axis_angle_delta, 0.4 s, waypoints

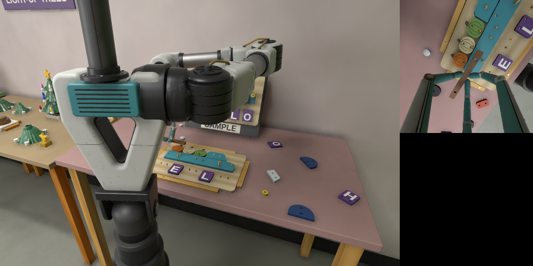R 381 -37 82, 0 1 -100, -93 36 0, 13, tips 0 -16 200, 8 8 198, -8 8 198. Base. Camera -444 -214 546, 88 5 -47, 5 -100 -1

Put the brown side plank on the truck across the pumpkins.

position: -0.6 -7.5 -2.8; rotation: -0.28 0.16 0.95 1.4; gripper: 0.0; thumb: 0.0 0.9 -0.2; index: -0.4 -0.6 -0.2; middle: 0.3 -0.5 -0.2
base: 0.0 0.1 0.0
